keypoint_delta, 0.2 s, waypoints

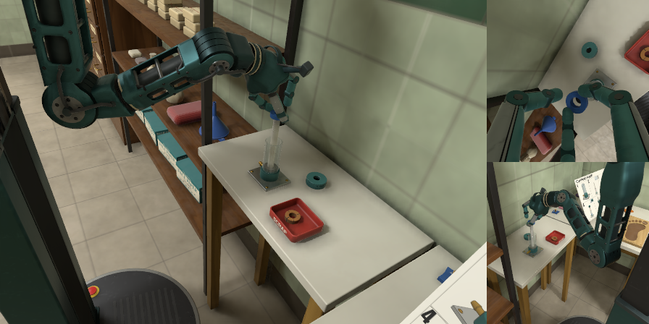R 111 354 695, 44 84 32, -69 54 -48, 30, tips 0 -18 148, 23 13 151, -23 13 151. Base. Camera 558, 4 60 80, 100 -6 0

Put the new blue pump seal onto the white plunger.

R500508500489509493511492507t500500500i486492494m514492494 B500500500
